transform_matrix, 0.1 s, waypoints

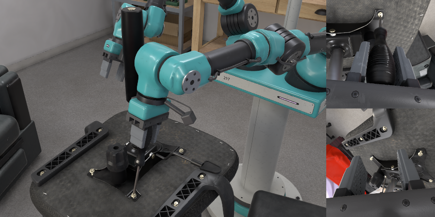R 713 -260 973, 48 -1 -88, -86 21 -47, 49. L 878 53 967, 23 -4 -97, 97 6 23, 34. Camera 1319 519 1450, -63 -57 -53, -67 74 0
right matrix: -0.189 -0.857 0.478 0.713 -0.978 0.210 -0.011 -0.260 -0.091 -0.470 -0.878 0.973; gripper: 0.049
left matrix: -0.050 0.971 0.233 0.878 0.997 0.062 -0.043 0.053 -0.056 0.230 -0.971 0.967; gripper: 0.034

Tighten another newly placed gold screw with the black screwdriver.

right matrix: -0.184 -0.859 0.479 0.712 -0.979 0.206 -0.006 -0.260 -0.093 -0.470 -0.878 0.973
left matrix: -0.641 0.729 0.241 0.877 0.743 0.668 -0.043 0.052 -0.192 0.151 -0.970 0.967; gripper: 0.000
